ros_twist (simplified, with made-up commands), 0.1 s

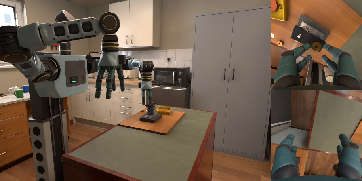R 481 -338 1144, 0 0 -100, 0 100 0, 112, tips 19 -66 131, 19 66 131, -19 66 131, -19 -66 131. L 502 139 989, 0 0 -100, 27 -96 0, 31, tips 18 23 131, 19 -24 131, -19 -22 130, -19 22 131. Base. Camera 730 -905 1253, -27 95 -18, 96 27 -1

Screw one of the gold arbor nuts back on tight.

right_twist: {linear: {x: 0.000, y: 0.000, z: 0.000}, angular: {x: 0.00, y: 0.00, z: 0.00}}
right_gripper: {position: 0.112}
right_thumb: {thumb_x: 0.000, thumb_y: 0.000, thumb_z: 0.000}
right_index: {index_x: 0.000, index_y: 0.000, index_z: 0.000}
right_middle: {middle_x: 0.000, middle_y: 0.000, middle_z: 0.000}
right_ring: {ring_x: 0.000, ring_y: 0.000, ring_z: 0.000}
left_twist: {linear: {x: 0.025, y: -0.036, z: 0.000}, angular: {x: 0.00, y: 0.00, z: 2.14}}
left_gripper: {position: 0.031}
left_thumb: {thumb_x: 0.000, thumb_y: 0.000, thumb_z: 0.000}
left_index: {index_x: 0.000, index_y: 0.000, index_z: 0.000}
left_middle: {middle_x: 0.000, middle_y: 0.000, middle_z: 0.000}
left_ring: {ring_x: 0.000, ring_y: 0.000, ring_z: 0.000}
cmd_vel: {linear: {x: 0.000, y: 0.000}, angular: {z: 0.00}}
